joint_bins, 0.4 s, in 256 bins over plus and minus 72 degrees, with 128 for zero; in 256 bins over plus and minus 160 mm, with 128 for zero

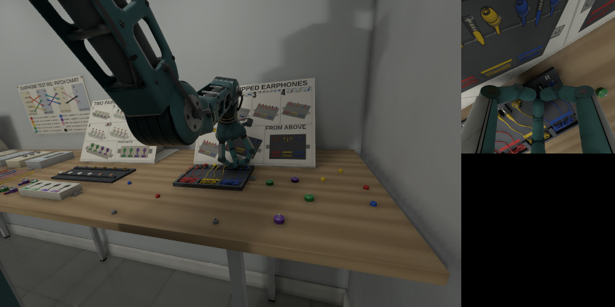R joints -58 26 77 13 -69 147, 346 429 19, 12 -7 -99, -4 -100 7, 9, tips 0 -13 136, 11 6 137, -11 6 137. Torso joints 685. Base. Camera 195 -172 255, 20 93 -30, 97 -24 -10

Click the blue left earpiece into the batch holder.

131 126 136 140 121 131 22 128 128 129 128 128 128 129 128 127 128 128 128 128
